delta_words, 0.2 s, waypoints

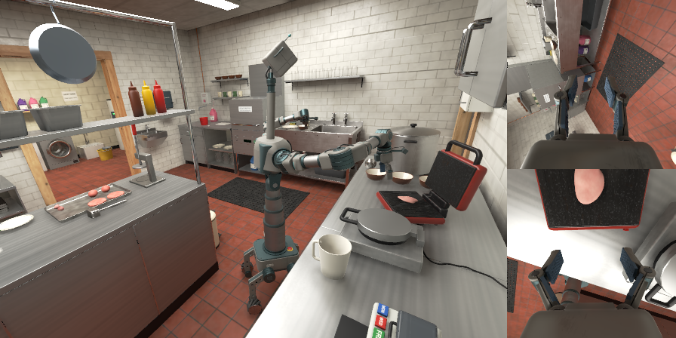R 676 505 1123, 18 98 -3, -16 0 -99, 91. L 467 392 2108, 26 58 77, -18 82 -55, 46. Base. Camera 716, -2 35 94, 100 7 0

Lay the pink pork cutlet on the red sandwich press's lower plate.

R left 2 away 1 tipleft 1 L right 1 B500500500
